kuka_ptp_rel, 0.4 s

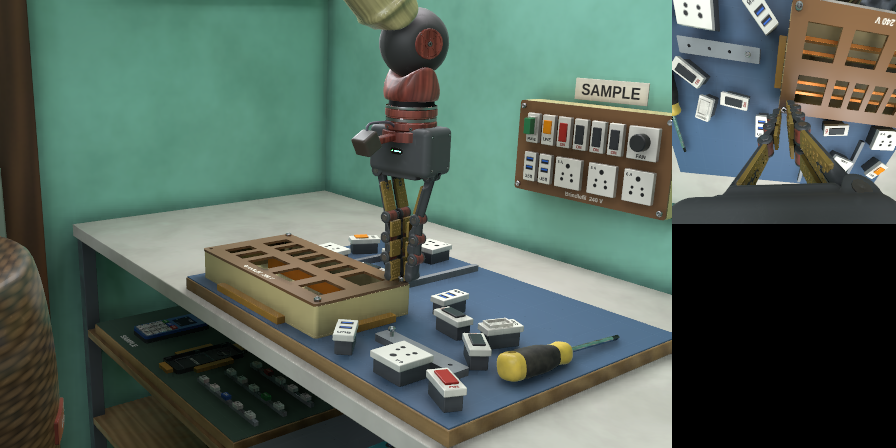R joints -8 20 32 85 0 42 -26, 623 80 84, 1 0 -100, -55 83 0, 8. Torso joints 218. Camera 304 -818 380, 24 94 -25, 97 -24 2

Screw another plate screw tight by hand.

PTP_REL {A1 0.49, A2 -0.11, A3 0.04, A4 0.15, A5 -0.31, A6 -0.10, A7 50.53}
GRIP(5.6)
